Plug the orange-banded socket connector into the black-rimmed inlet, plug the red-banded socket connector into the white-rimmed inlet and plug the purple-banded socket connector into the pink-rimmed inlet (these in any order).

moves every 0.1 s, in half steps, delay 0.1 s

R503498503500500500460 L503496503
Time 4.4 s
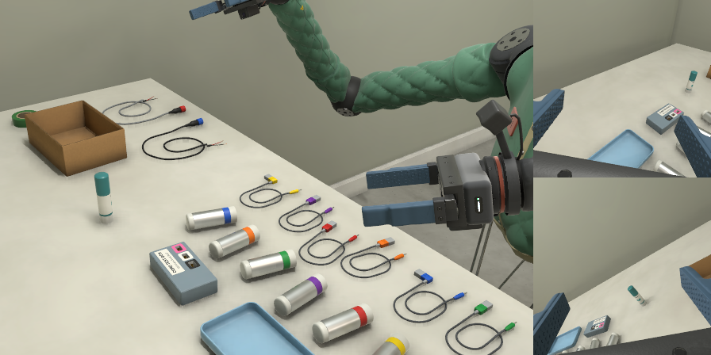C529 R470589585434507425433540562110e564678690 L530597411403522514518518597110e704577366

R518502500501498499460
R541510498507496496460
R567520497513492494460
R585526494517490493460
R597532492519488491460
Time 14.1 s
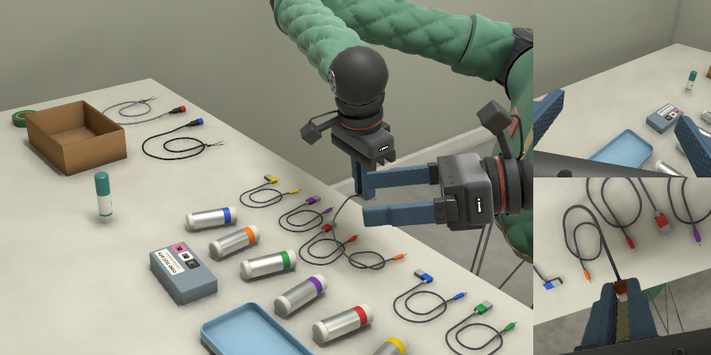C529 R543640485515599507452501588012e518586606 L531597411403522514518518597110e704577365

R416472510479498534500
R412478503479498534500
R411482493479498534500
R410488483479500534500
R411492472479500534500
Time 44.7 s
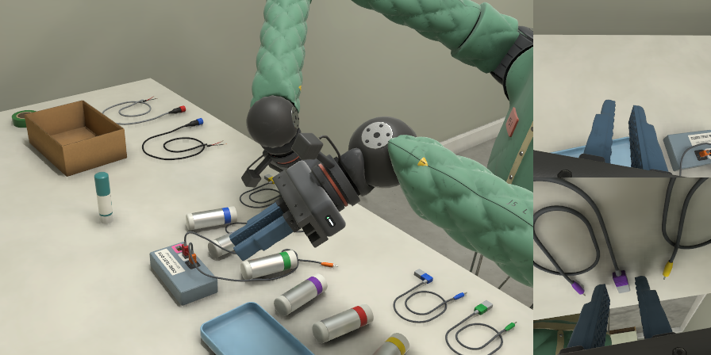C529 R524662520537587534432500573027e526564615 L493620417418552477473500596016e631609347

R501506501
hold
hold
R501498501500502500473
hold
R501498501500500500500
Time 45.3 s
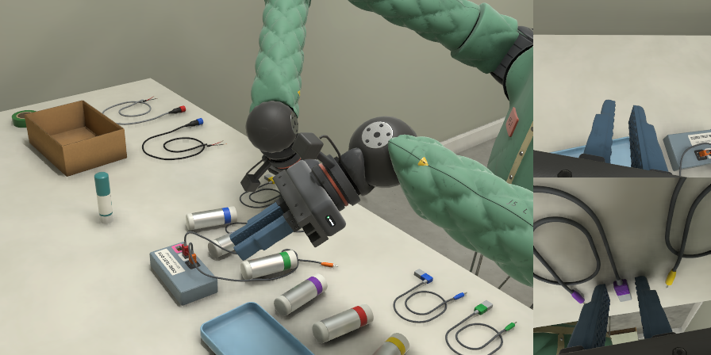C529 R524664520537587534433500574019e526566615 L493620417418552477473500596016e631609347

hold
hold
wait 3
R501470501498500504500
R500444500494500508500
R499426496486502518500
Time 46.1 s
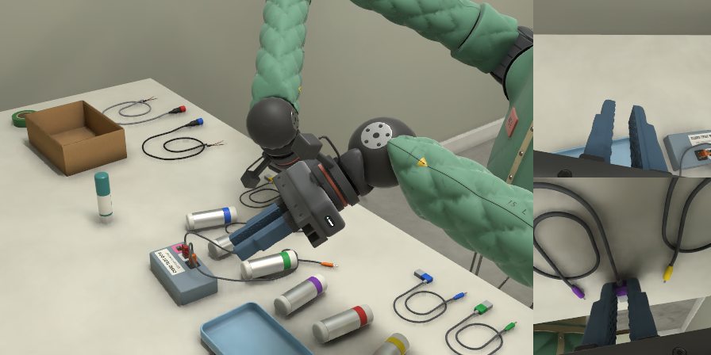C529 R524661519536587533432500574012e526565615 L493620417418552477473501596016e631609347

R495424491480504526500e531448529
R491424484475504530500
R484428476475504530500
R478434463475502530500
R472440453477504531500
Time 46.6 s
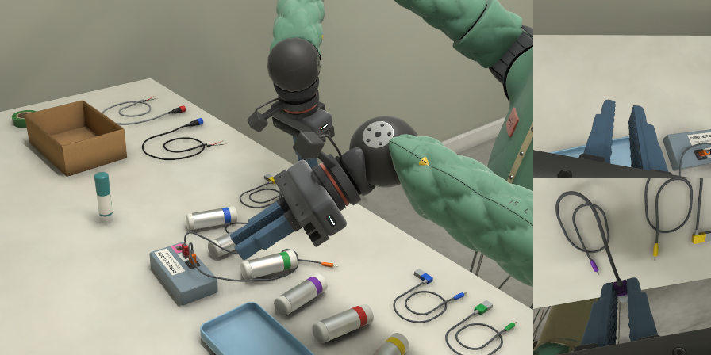C529 R521642515515598515435498576012e535551624 L493620417418552477473501596016e631609347

R465454443477504531500
R458466438477502531500e507480475
R450480437475502530500e502488472
R441486440474504531500e500494473
R434492444474504534500e496502474
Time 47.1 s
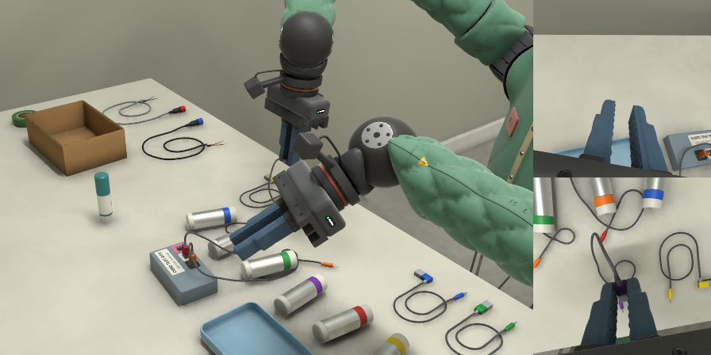C529 R509633499488599494438497578012e539543622 L493620417418552477473500596016e631608347

R432496448475504532500e492506473
R431498452475502532500e490506471
R431502455475502532500
R428504454474504534500
R428504454474504534500
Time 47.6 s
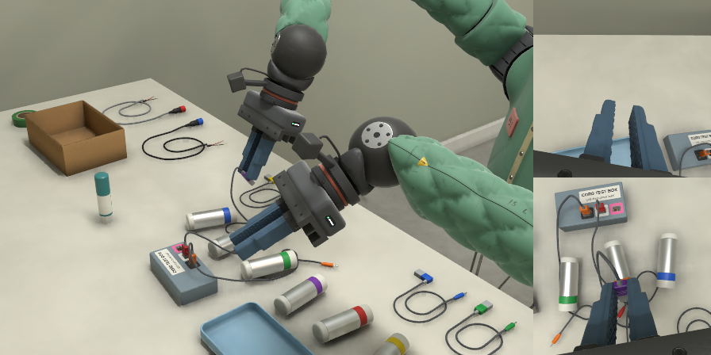C529 R491633486461588475441497581012e539542617 L493620417418552477473501596016e631609347

R428508457475504532500
R430512460474504531500
R432524462475504532500
R440530465475504532500e458568470
R452544473475504532500e447592483
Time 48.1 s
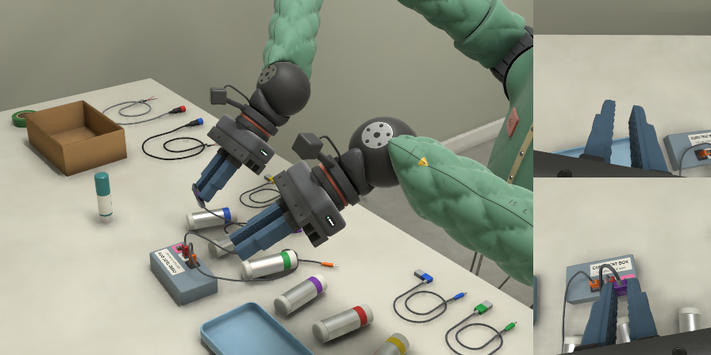C529 R473637474438567460444498583012e535547610 L493620417418552477473501596016e631608347

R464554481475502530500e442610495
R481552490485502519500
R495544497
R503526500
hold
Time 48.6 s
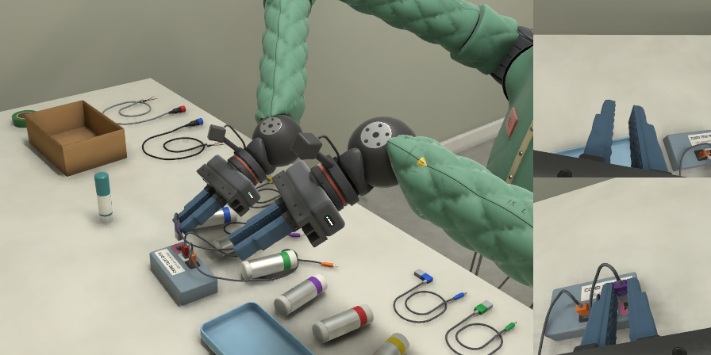C529 R466649470427550453446500584012e525566609 L493620417418552477473501596016e631609347

hold
hold
hold
R500504503503500495500
R500508503508498491500e506484473
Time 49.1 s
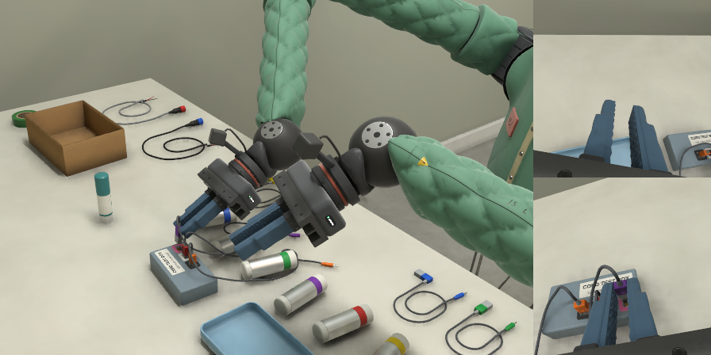C529 R467650471427551454446500584012e524568609 L493620417418552477473501596016e631609347

R500506503509498489500
R501502501508500491500
R501504501505500493500
R500504503
R501504504
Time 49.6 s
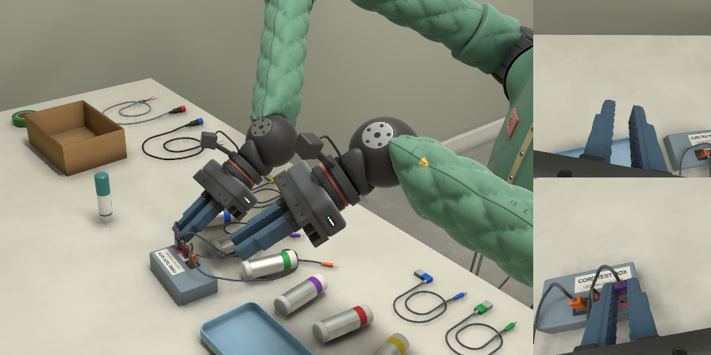C529 R466652470432559456445499584012e526563606 L493620417418552477473500596016e631609347

R503504503
R504504502
R503506500
hold
hold
